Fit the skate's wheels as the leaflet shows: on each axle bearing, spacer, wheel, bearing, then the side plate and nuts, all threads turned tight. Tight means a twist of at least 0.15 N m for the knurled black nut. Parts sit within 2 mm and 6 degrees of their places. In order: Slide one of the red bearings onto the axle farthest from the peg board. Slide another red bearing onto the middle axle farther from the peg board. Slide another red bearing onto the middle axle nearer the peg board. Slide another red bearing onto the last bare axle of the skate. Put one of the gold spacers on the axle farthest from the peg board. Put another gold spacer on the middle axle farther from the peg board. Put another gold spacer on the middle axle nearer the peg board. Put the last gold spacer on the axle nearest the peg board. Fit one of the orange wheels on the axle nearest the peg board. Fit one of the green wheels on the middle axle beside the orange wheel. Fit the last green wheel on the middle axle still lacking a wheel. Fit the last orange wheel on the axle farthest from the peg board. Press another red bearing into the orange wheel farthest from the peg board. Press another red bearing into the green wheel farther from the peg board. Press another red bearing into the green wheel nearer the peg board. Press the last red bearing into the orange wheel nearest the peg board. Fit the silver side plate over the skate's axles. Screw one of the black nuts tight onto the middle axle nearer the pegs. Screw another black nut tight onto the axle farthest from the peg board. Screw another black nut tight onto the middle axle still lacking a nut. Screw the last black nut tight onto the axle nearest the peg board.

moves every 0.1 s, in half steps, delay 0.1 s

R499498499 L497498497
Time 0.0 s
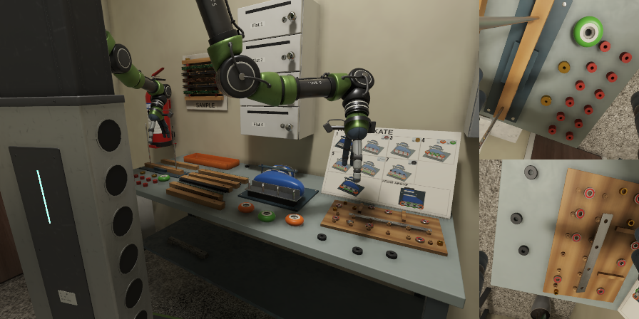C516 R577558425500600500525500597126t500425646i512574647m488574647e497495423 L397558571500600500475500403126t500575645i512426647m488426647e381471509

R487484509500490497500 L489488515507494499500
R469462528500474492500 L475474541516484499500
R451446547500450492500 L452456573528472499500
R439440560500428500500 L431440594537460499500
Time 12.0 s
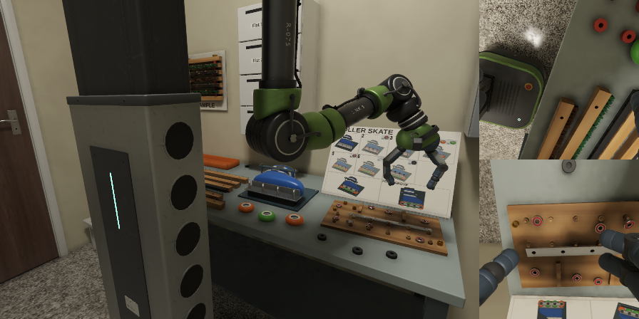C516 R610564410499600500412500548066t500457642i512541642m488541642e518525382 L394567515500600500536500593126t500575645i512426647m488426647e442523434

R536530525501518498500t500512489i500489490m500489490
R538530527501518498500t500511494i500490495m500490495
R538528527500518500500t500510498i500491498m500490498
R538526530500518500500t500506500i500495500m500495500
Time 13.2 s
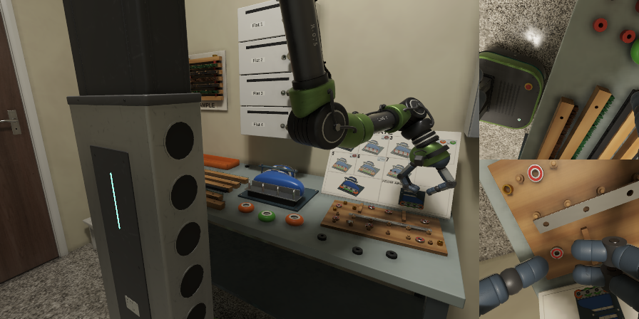C516 R631580426499600500434499575021t500481629i512519630m488519630e544521396 L394567515500600500536500593126t500575645i512426647m488426647e442523434

R535534524500518500500t500498501
R532536522500516500500
R529538522498516499500
R524538518500516497500
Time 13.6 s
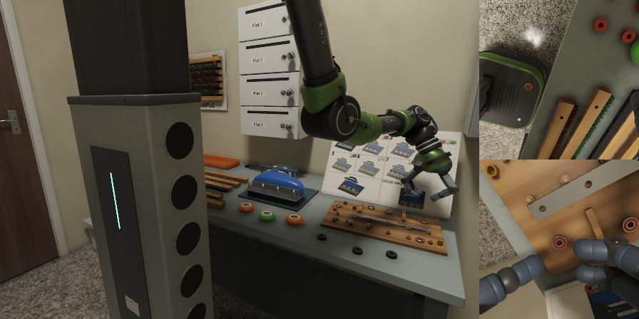C516 R636585429499600500441499581023t500479629i512519631m488520631e551519400 L394567515500600500536500593126t500575645i512426647m488426647e442523434

R521538515501514498500
R517534511
R511532509500506500500
R506526505
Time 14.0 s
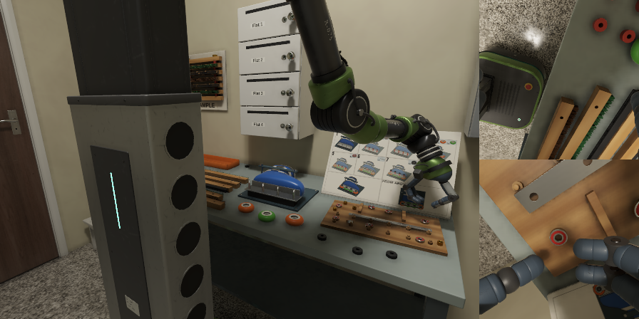C516 R640592432500600500448500585024t500479629i512519631m488520631e558515405 L394567515500600500536500593126t500575645i512426647m488426647e442523434

R503522503500502500500
R502512501
hold
hold
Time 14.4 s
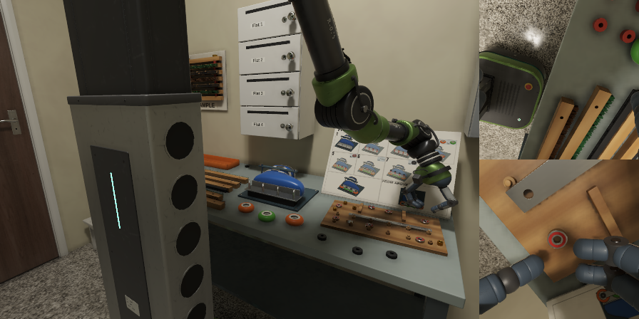C516 R640595433500600500448500586024t500479629i512519631m488520631e560514406 L394567515500600500536500593126t500575645i512426647m488426647e442523434

hold
R500518497500506500500
R500538494498510499500
R500552494498512499500
R500548497
